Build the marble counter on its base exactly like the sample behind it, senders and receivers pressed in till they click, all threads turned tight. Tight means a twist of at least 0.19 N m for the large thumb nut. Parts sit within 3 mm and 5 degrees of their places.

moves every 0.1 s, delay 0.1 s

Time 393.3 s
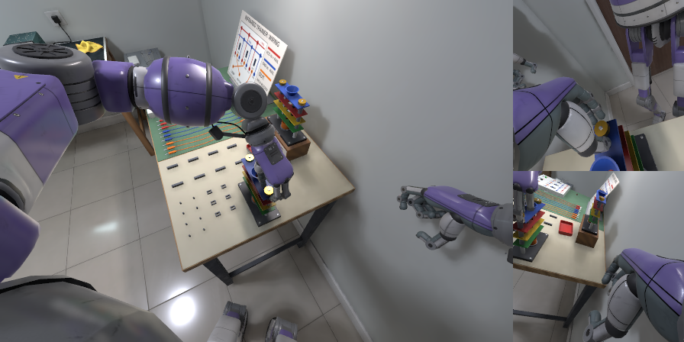C555 R580599286483598498485500599030t516516607i516578608m506544574r490540566e621526199 L509608312499600501424499565029t515475624i523431625m506430626r490459562e422538315

L499500501500456499500
L500501499500460499500e480505489
L501500498500460499500e481526484
L500500498500459499500e484543480
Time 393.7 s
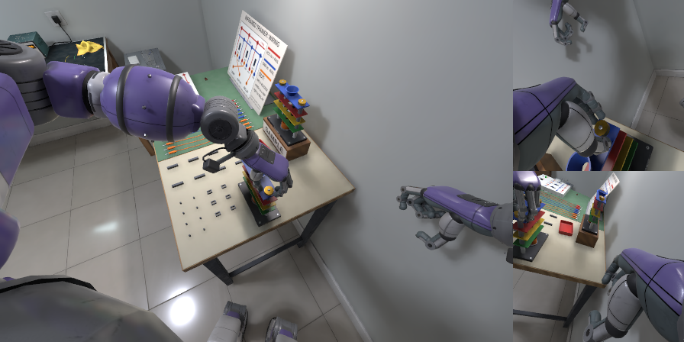C555 R580599286483598498485500599030t516516607i516578608m506544574r490540566e621526199 L509608312500600501400500508028t515475624i523431625m507432625r490460566e413540310

L499500500500456500500e492546480
L499501501500450500500
L500499502501445500500
L501500501501441500500
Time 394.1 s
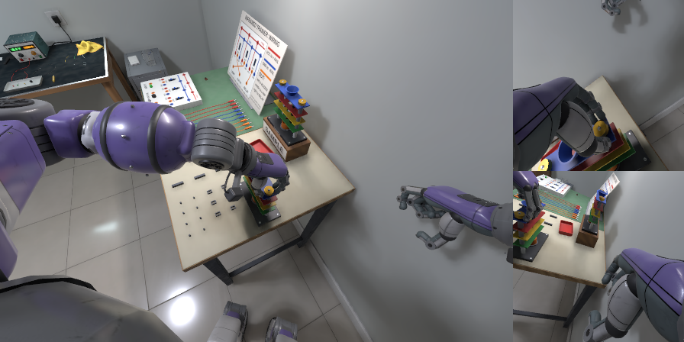C555 R580599286483598498485500599030t516516607i516578608m506544574r490540566e622526199 L509608312500600500416500446028t515475624i523431625m507432625r490460566e414557305

L501500500501446500500
L500500500501466500500
hold
L499501500500497501500
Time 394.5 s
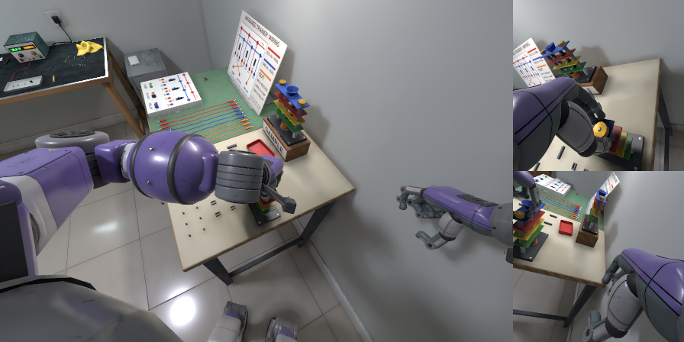C555 R580599286483598498485500599030t516516607i516578608m506544574r490540566e621526199 L509608312501600500462501407028t515475624i523431625m507432625r490460566e424567305

hold
L500500500500500501500
Lt500497500i500502500m500503500
L500500500500500501500t500495500i500504500m500504500
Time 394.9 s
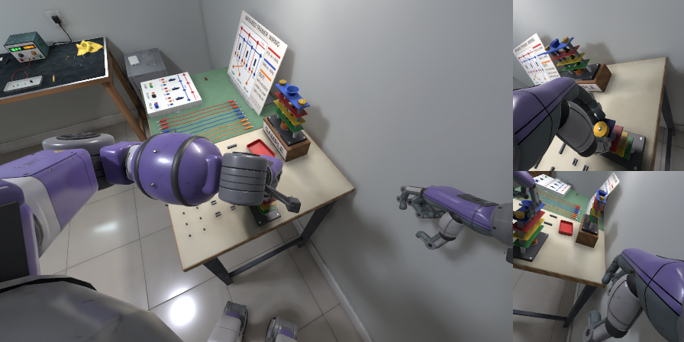C555 R580599286483598498485500599030t516516607i516578608m506544574r490540566e621526199 L509608312500600500463500407028t515475624i523431625m507432625r490460566e425567305

Lm500504500
L500500500500500501500t500496500i500504500m500504500
Lt500501500i500504500m500504500
Lm499500500
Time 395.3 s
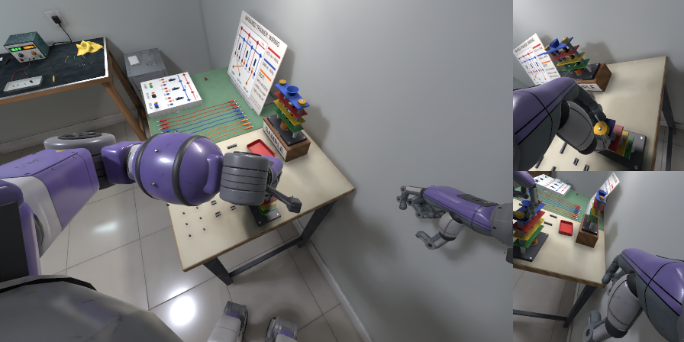C555 R580599286483598498485500599030t516516607i516578608m506544574r490540566e621526199 L509608312499600500463500407020t515472625i523436625m507436625r490460566e426567305

Li500504500m500499500
Li500504500
Lt500492498i500502499m500504499
Lt501484496i499505498m499508497r500500497
Lt501484495i499506497
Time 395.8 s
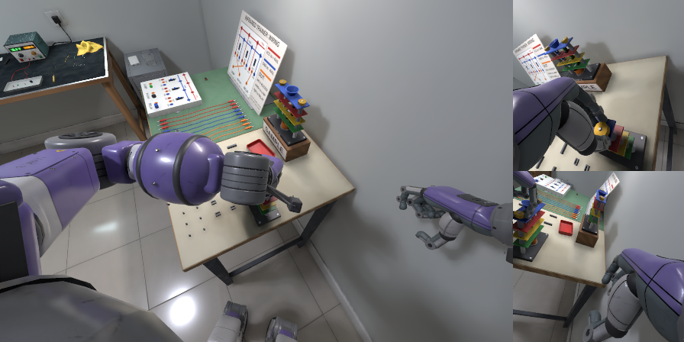C555 R580599286483598498485500599030t516516607i516578608m506544574r490540566e621526199 L509608312499600500463500407019t515472624i524439625m507437625r490460566e426567305

L500500500500502500500t502482494i499508497m500508496r500500497
L499501500500509499500t502479493i498510497m500510496r500500497
L499500500500517499500t502478493i498510497
L499500500499528499500r500500497e474479500
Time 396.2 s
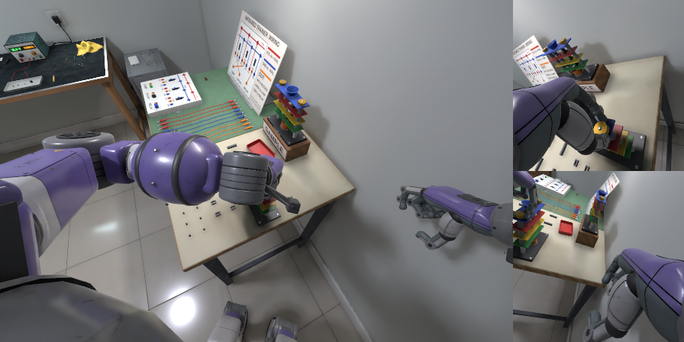C555 R580599286483598498485500599030t516516607i516578608m506544574r490540566e621526199 L508608312500600501455500410016t516470624i524439625m506438625r490460561e422565305

L499501501499535500500t501476491i498513495m499512495r500499497
L499501501500539500500t501473489i498514495m499514494
L499501500500539500500t501470487i497516494m500515493r500499498
L499501500499540500500r500499498
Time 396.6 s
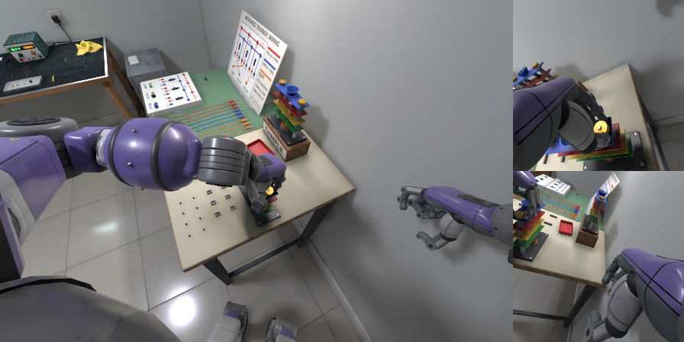C555 R580599286483598498485500599030t516516607i516578608m506544574r490540566e621525199 L508608312500600500419500442015t517469624i524439625m505439625r490459558e412555304

L500501500499539500500e493475505
L499501500500534499500r500499499
L499501501500530499500
L499501501499527500500
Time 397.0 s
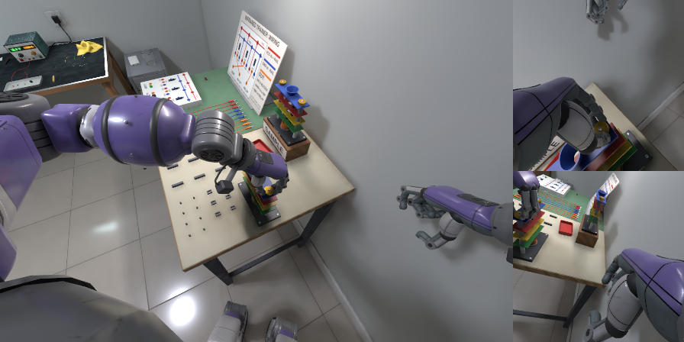C555 R580599286483598498485500599030t516516607i516578608m506544574r490540566e621526199 L508608312500600500401500490015t517469624i523439625m507438625r490458556e411548307

L499501501500527501500
L500501501500527500500
L500500500500528500500
L500500500500527500500t500471487r500499499
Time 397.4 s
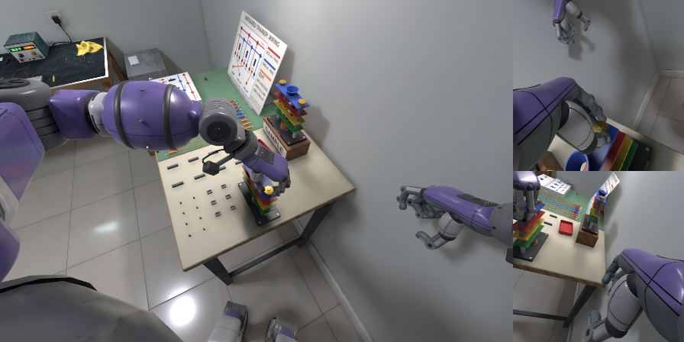C555 R580599286483598498485500599030t516516607i516578608m506544574r490540566e621526199 L508608312500600500404500527015t517469624i523439625m507438625r490458556e415546310

L500500500500528500500
L500500501500527500500
L500500501500527501500e521500510
L500500501500527501500
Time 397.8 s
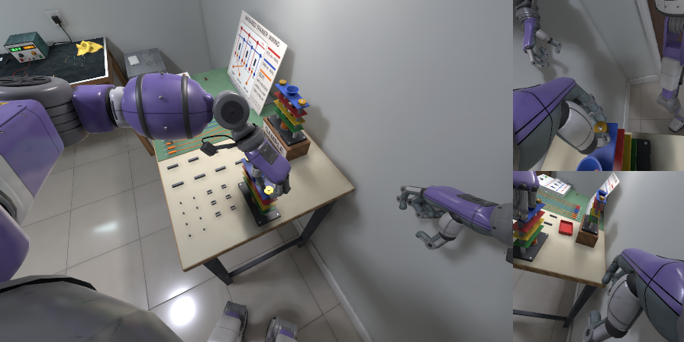C555 R580599286483598498485500599030t516516607i516578608m506544574r490540566e621526199 L508608312501600500418501558015t516469624i523439625m507438625r490457555e420547312

L500500500500528500500t499471488
L500500500500527500500
L500500501500527500500
L500500501500527501500e525498509
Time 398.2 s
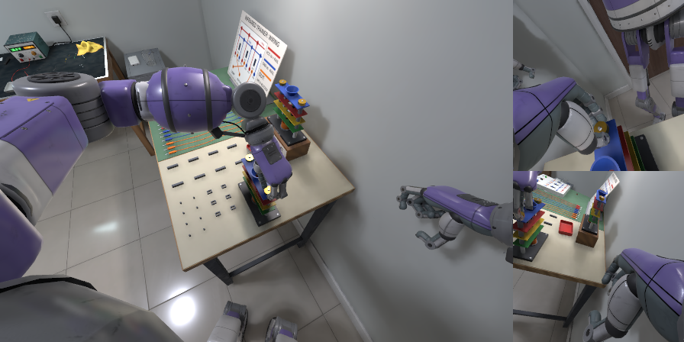C555 R580599286483598498485500599030t516516607i516578608m506544574r490540566e621526199 L508608312501600500450501587015t516469624i523439625m507438625r490457555e431548316

L500500501501527501500
L500500500501527500500
L500500500500527500500
L500500500500527500500i499514494
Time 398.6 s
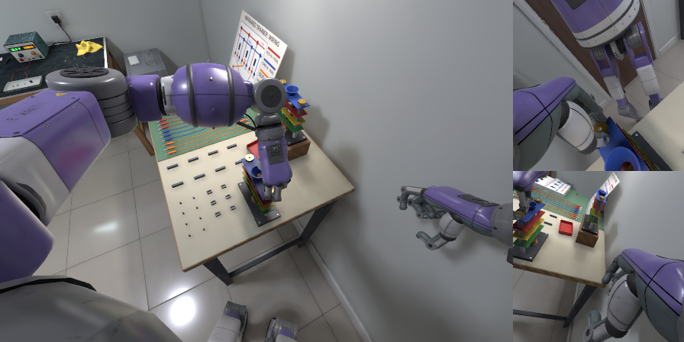C555 R580599286483598498485500599030t516516607i516578608m506544574r490540566e621526199 L508608312501600500482500598015t515469624i523439625m507438625r490457555e439547318

L500500500501527501500e524495504
L500500500501527501500
L500500500500527500500
L500500500500527500500
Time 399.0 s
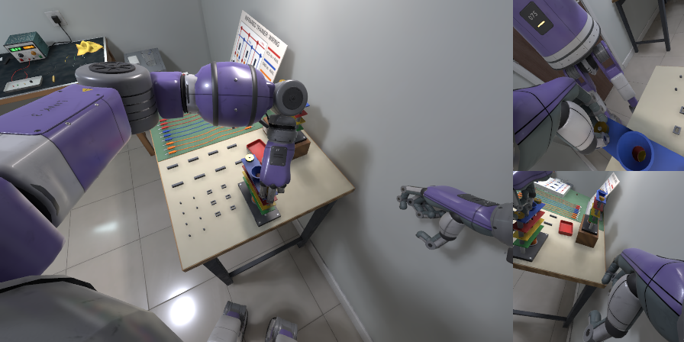C555 R580599286483598498485500599030t516516607i516578608m506544574r490540566e621526199 L508608312500600500521500598015t515469624i524440624m507438625r490457555e448546320

L500500500500528500500
L500500500501527501500e520490503
L500500500500524500500e518483504
L500500500500516500500
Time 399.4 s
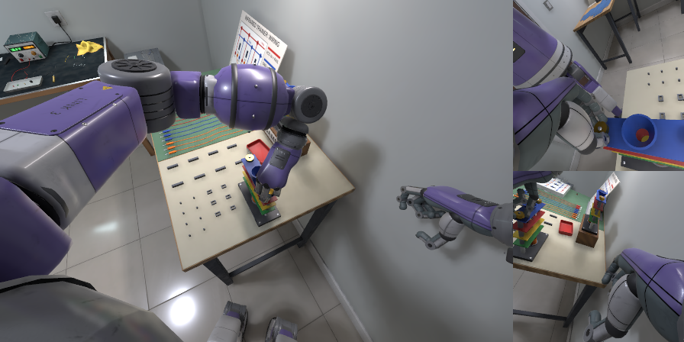C555 R580599286483598498485500599030t516516607i516578608m506544574r490540566e621526199 L508608312500600500560500580015t516469624i525440624m507438625r490457555e458542321

hold
hold
hold
L500500500500502500500
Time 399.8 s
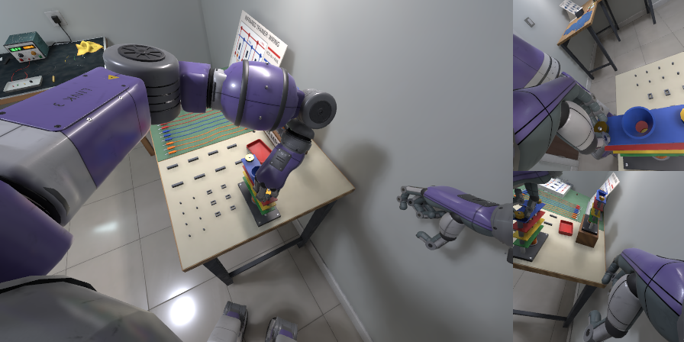C555 R580599286483598498485500599030t516516607i516578608m506544574r490540566e621526199 L508608312500600500567500575015t517469624i525440624m507439625r490457555e459541321

L500500500501515501500e510490501
L500500501501526501500t498470487i497512496e517483501
L500500501501521501500
L500499501500509500500
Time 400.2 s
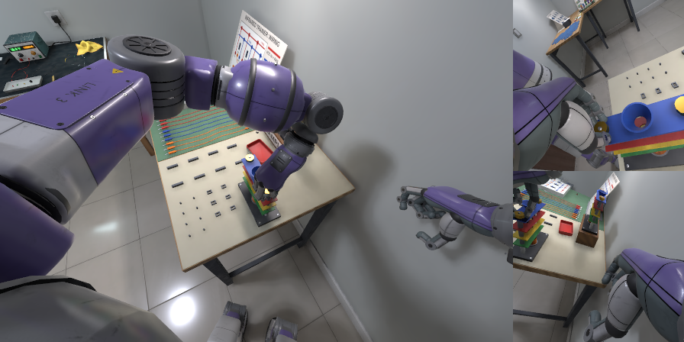C555 R580599286483598498485500599030t516516607i516578608m506544574r490540566e621526199 L508608312500600500582500558015t519469624i524439625m507439625r490457555e463537321

Lt495471487i498515494
L500500501500501500500
L500500500
L500500500500502500500t494471488i497513496
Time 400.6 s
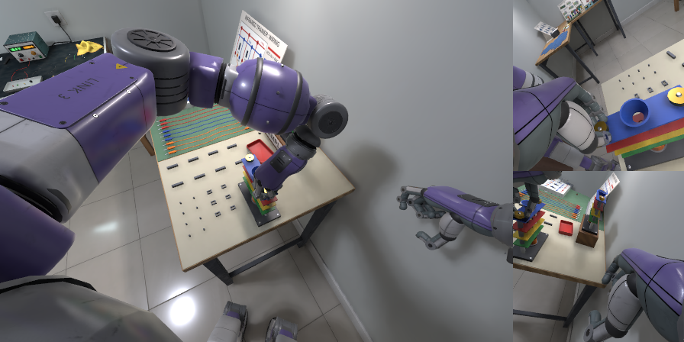C555 R580599286483598498485500599030t516516607i516578608m506544574r490540566e621526199 L508608312500600500583500555014t519468624i525440624m507439625r490457555e464537321

L500500500500510500500
L500500500500518500500
L500500500500515500500
Lt492471487i497510495
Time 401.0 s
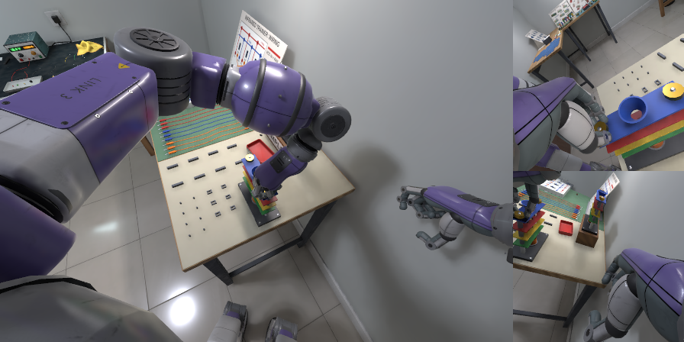C555 R580599286483598498485500599030t516516607i516578608m506544574r490540566e621526199 L508608312500600500589500545013t520468624i525441625m506439625r490457555e465537321

hold
hold
Lt497479492i498508497m499512495
Lt497493498i499503500m500504499
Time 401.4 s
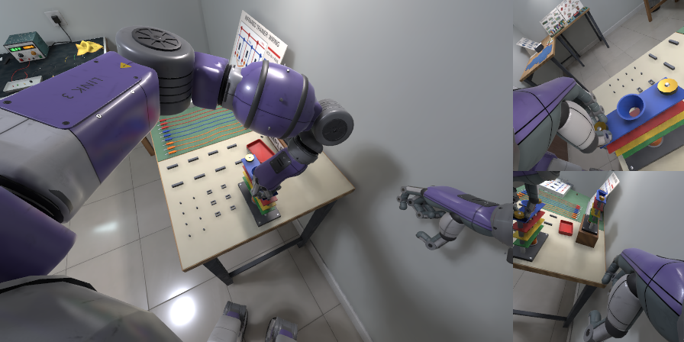C555 R580599286483598498485500599030t516516607i516578608m506544574r490540566e621526199 L508608312500600500592500540013t520468624i524441624m506439625r490457555e465537321

Lt500501500i500499500m500499500
Lt500501500i500499500
Lt500501500i500499500m501498500
Lt499502500i500498500m501498500
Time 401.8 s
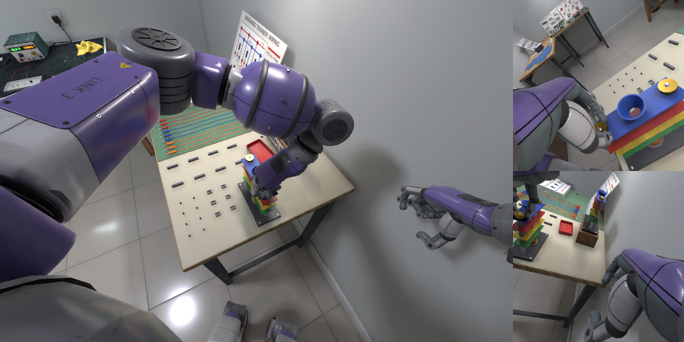C555 R580599286483598498485500599030t516516607i516578608m506544574r490540566e621526199 L508608312500600500592500540017t521470624i525439625m506437625r490457555e465536321

Lt498505500i500494500m500494500r500501502
Lt496508500i500491500m500492500r500501505
Lt496505500i499493500m500494500r500501505
L500498500t496502500m500498500r500501505
